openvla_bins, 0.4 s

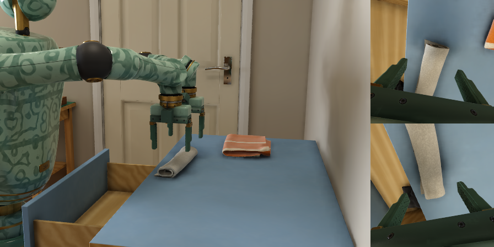R -42 66 1293, 0 98 20, 97 5 -25, 91. L 1 31 1456, -1 98 21, 97 6 -24, 91. Base. Camera 1217, 1 -98 -21

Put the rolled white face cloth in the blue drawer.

127 173 141 127 135 129 113 131 173 141 128 134 130 119 128 128 128
